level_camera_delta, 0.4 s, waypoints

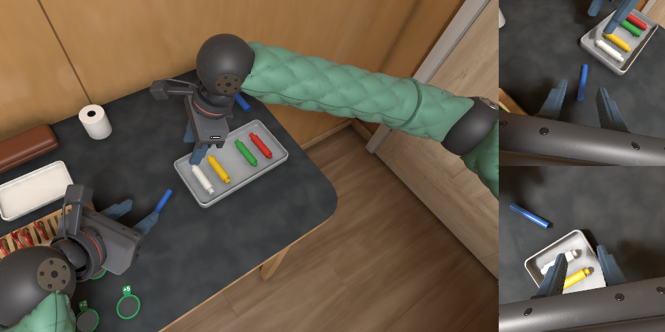R -71 538 355, -30 95 -9, -29 0 96, 44. L -152 539 216, 32 64 70, 91 0 -41, 43. Camera 1419, 7 86 51, 100 -8 0

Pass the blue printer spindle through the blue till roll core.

R544500573501568502500 L507507505
